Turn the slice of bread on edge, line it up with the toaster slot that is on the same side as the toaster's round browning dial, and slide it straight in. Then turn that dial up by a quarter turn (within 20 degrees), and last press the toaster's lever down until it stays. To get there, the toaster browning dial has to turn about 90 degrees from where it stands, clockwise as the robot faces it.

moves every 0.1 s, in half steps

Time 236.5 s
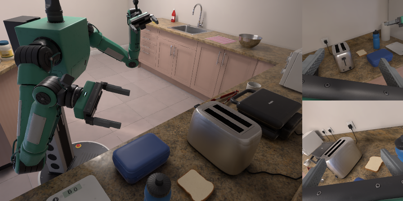C532 R486588366598519494488533407110e390660378 L498558514537511408412537469110e470638601

R497498502500500500460 L497498502
R502502503498498501460
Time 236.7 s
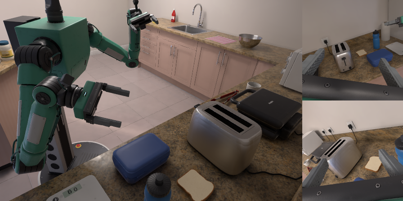C532 R486588367598519494488533407092e390660378 L498558514537511408412537469110e470638601

R510508503495496507460
R524516501490494513460
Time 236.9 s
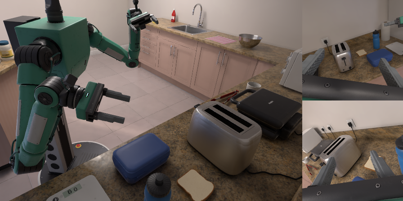C532 R488590367597522495488531406061e390659377 L498558514537511408412537469110e470638601

R538526503486490518460
R547534504484486522477
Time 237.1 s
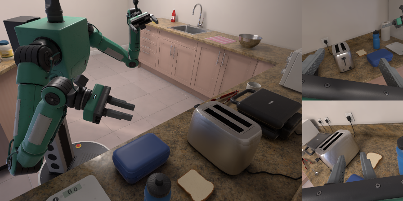C532 R493593367596529498491524403027e390656374 L498558514537511408412537469110e470638601

R549538505481486525500
R551538506480486526500
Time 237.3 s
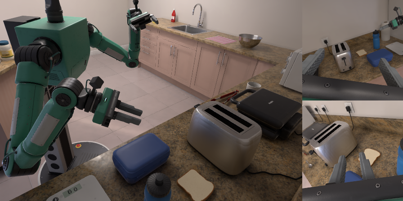C532 R499598367592539501494517402027e391651369 L498558514537511408412537469110e470638601

R553538506480484526500
R552540505480484526500
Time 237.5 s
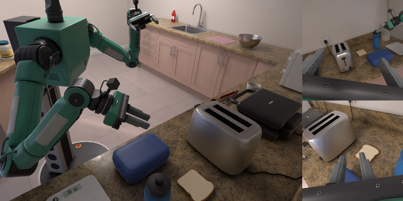C532 R505602367588548503499508400027e393645363 L498558514537511408412537469110e470638601

R551538503480484526500
R548536503480484526500e539448469
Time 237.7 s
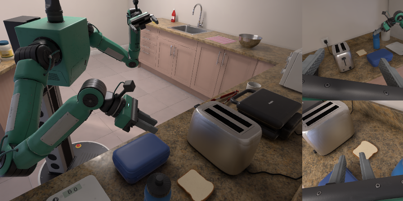C532 R511607368582557504504501400027e395638359 L498558514537511408412537469110e470638601

R548536503481486525500
R548536503481486525500
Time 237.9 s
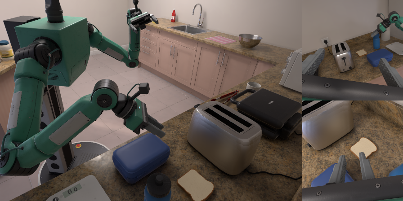C532 R515610368578563504509496400027e400633356 L498558514537511408412537469110e470638601

R548536503480486526500
R548536503480484526500
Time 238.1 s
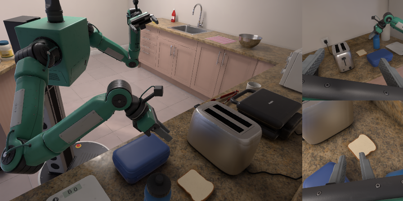C532 R521615368571571503515490402027e406628355 L498558514537511408412537469110e470638601

R550534502481484525500
R548534500481486525500e576486519
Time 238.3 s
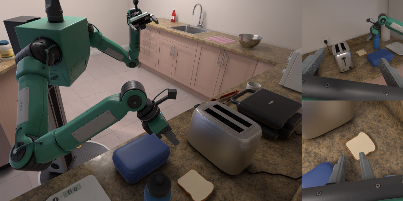C532 R528620367561579502524483404027e414625355 L498558514537511408412537469110e470638601

R547534501481486525500
R548534503481486525500
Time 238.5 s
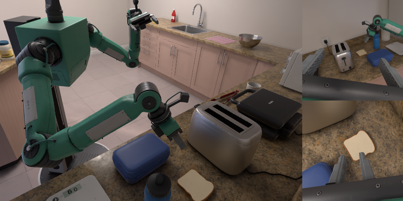C532 R532623367555584500529480406027e422624358 L498558514537511408412537469110e470638601

R548534500480486523500
R547536501479484524500
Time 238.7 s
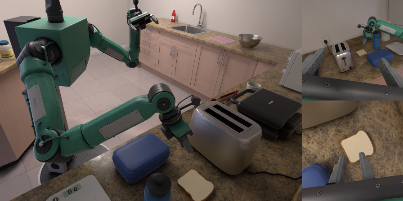C532 R538627367547588496537477410027e430622361 L498558514537511408412537469110e470638601

R544538501480484526500
R533548500481486525500
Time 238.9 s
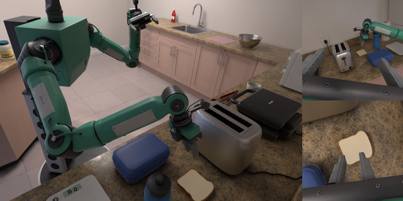C532 R543632367538592492545474414027e437619364 L498558514537511408412537469110e470638601

R518560501480488523500
R503568500482488522500
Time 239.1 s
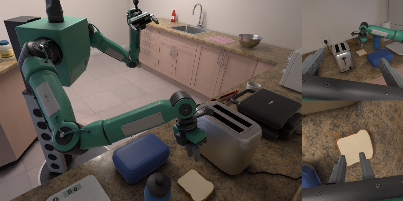C532 R546641367528595486553472420027e441618367 L498558514537511408412537469110e470638601

R496572501483488521500
R493560501487490515500e513516520
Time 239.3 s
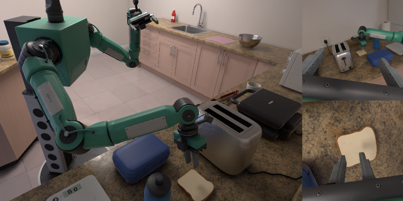C532 R545649367521596481559472424027e443619368 L498558514537511408412537469110e470638601

R494540502493492511500
R496520501495496507500
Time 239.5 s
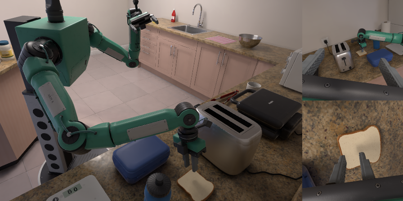C532 R545653367518596479562473426027e444621370 L498558514537511408412537469110e470638601

hold
R497498502
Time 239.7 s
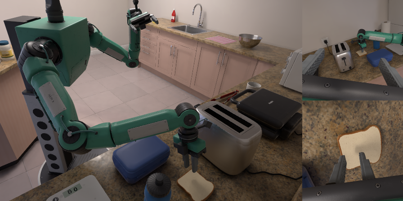C532 R545653367518596479562472427027e444621370 L498558515537511408412537469110e470638601

hold
hold
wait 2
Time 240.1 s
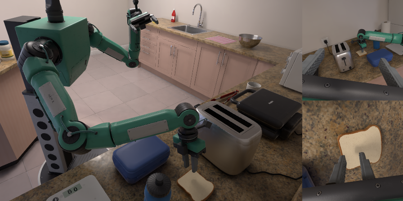C532 R545653367518596479562472427027e444621370 L498558514537511408412537469110e470638601

R497494502
hold
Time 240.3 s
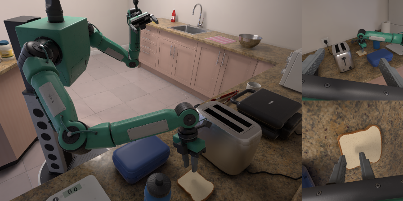C532 R545653367518596479562472427027e444621370 L498558514537511408412537469110e470638601

hold
hold
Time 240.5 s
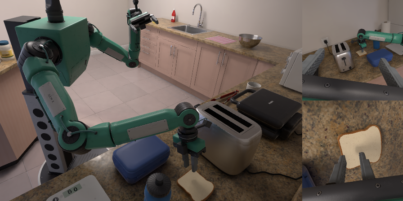C532 R544653367518596479562472427027e444621370 L498558514537511408412537469110e470638601

R493510501
R490524500
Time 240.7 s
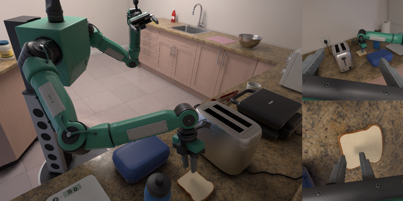C532 R544655367518596479562472427027e443621370 L498558515537511408412537469110e470638601

R486538501
R486544501
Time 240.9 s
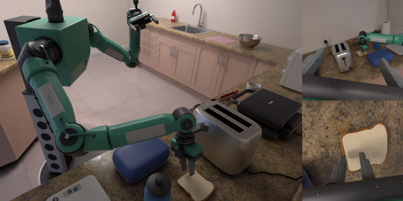C532 R542659367518596479562472427027e442623370 L498558514537511408412537469110e470638601

R488540501
R493530501
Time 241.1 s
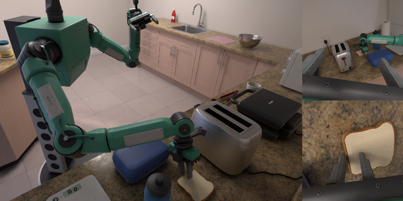C532 R542664367518596479562472427027e440625369 L498558514537511408412537469110e470638601

R496520501502500499500
R498512501
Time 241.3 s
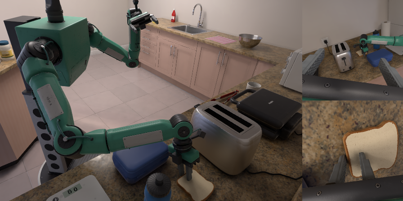C532 R542665367518596479562472426027e439626369 L498558515537511408412537469110e470638601

hold
hold
hold
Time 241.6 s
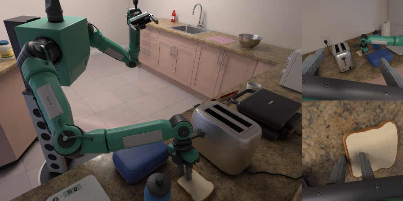C532 R542665367518596479562472426026e439626369 L498558515537511408412537469110e470638601

R498502501
R498498501500500500492
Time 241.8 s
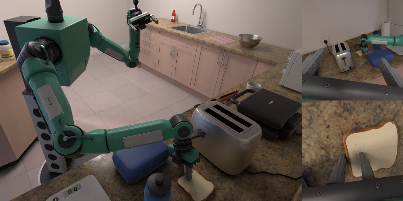C532 R542665367518596479562473426027e439626369 L498558515537511408412537469110e470638601

R500500500
hold
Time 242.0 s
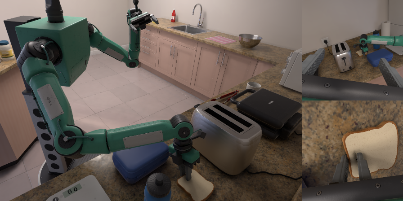C532 R542665367518596479562473426019e440626369 L498558514537511408412537469110e470638601

R498500501500500500491
hold
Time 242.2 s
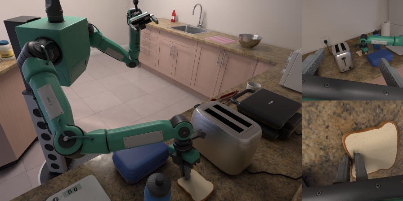C532 R542666367518596479562473426011e440626370 L498558515537511408412537469110e470638601

R498498501500500500497
hold
